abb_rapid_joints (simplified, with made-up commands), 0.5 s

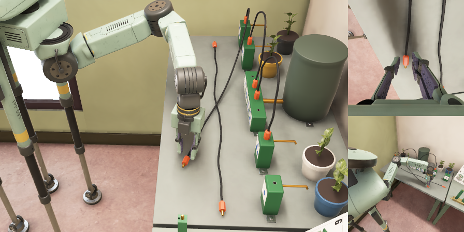R joints -40 106 86 103 73 88 -154, 705 -123 47, 0 -4 -100, 100 2 0, 30. Torso joints 559. Base. Camera 939 -894 905, -25 70 -67, 95 33 -1
MoveAbsJ [-39.8,106.0,85.8,102.7,72.7,88.3,-154.5], v10, fine, tool0;
g_MoveTo 30.1;
Set_torso [559.2];
Set_base [0.0,0.0,0.0];

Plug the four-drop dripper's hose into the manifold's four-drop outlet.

MoveAbsJ [-40.2,104.0,87.9,104.0,74.9,86.2,-152.6], v60, fine, tool0;
